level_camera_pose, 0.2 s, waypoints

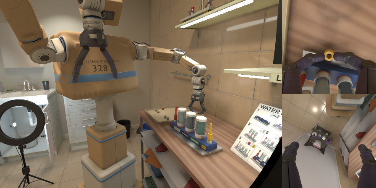R -150 50 516, 0 100 0, 71 0 70, 126, tips 0 -74 146, 0 74 147. L 384 380 1018, 0 100 0, 65 0 -76, 16, tips 0 17 130, 0 -16 130. Base. Camera 1286, 0 22 98, 100 2 0
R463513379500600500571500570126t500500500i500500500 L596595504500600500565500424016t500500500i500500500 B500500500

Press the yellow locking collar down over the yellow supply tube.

L598593496500600500551500414001t500496498i500507496
